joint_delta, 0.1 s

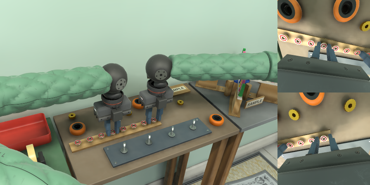R joints 90 9 -92 97 90 -87 66, 665 211 26, 0 0 -100, 38 -93 0, 31. L joints 116 68 -122 126 93 -78 76, 605 359 27, -1 0 -100, 37 -93 0, 21. Torso joints 465. Camera -78 365 667, 81 -10 -57, -9 -99 6

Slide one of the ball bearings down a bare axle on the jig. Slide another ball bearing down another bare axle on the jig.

R500500500500500500500477 L500500500500500500500487
